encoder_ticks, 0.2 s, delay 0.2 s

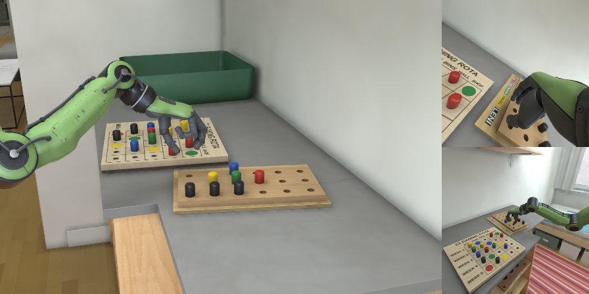R joints 15 31 102 -78 41, 563 -409 889, 18 -14 -97, 76 -60 22, 31, tips 15 24 124, 23 70 126, 7 70 125, -10 40 66. Torso joints 680. Base. Camera -211 -1211 1299, 70 63 -35, 66 -75 -1
2217,2405,3213,1162,2516,31,15,24,124,23,70,126,7,70,125,-10,40,66,680,0,0,2048

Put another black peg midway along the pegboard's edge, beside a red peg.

2253,2498,3075,1172,2638,31,15,24,124,23,70,126,7,70,125,-10,40,66,680,0,0,2048
